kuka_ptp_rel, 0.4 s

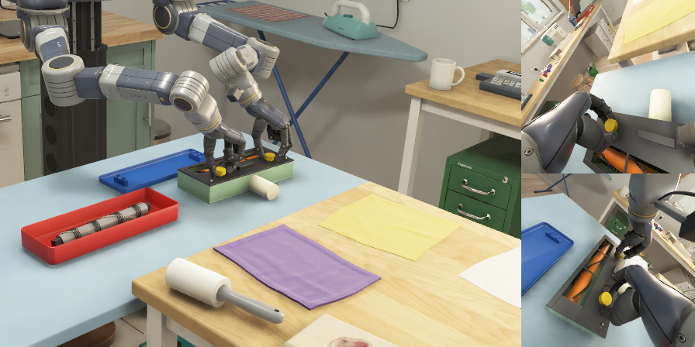R joints 18 83 -75 40 109 -81 -72, 620 -87 63, 0 0 -100, -1 100 0, 19, tips 15 29 124, 24 63 125, 6 63 125, -10 40 64, -22 39 58. L joints 7 78 -75 65 35 -101 89, 621 74 63, 0 1 -100, -76 -65 -1, 20, tips 16 -28 124, 24 -63 125, 6 -63 125, -10 -41 65, -21 -39 59. Torso joints 525. Base. Camera 1862 -1255 768, -64 67 -38, 70 71 7

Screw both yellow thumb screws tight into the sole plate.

R: PTP_REL {A1 10.27, A2 0.93, A3 -7.91, A4 22.37, A5 -10.65, A6 20.58, A7 41.30}
R: GRIP(3.4)
R: SET_thumb({thumb_x 0.3, thumb_y -1.7, thumb_z 0.9})
R: SET_index({index_x 0.0, index_y 0.9, index_z 0.4})
R: SET_ring({ring_x 0.1, ring_y -0.1, ring_z -2.8})
R: SET_little({little_x 0.7, little_y 1.0, little_z -1.4})
L: PTP_REL {A1 12.21, A2 -1.72, A3 -1.08, A4 11.05, A5 6.26, A6 18.55, A7 -28.85}
L: GRIP(4.3)
L: SET_thumb({thumb_x -0.3, thumb_y -0.1, thumb_z 0.7})
L: SET_index({index_x -0.3, index_y 1.0, index_z -0.2})
L: SET_ring({ring_x 0.0, ring_y 0.1, ring_z -2.8})
L: SET_little({little_x 0.9, little_y 0.0, little_z -3.2})
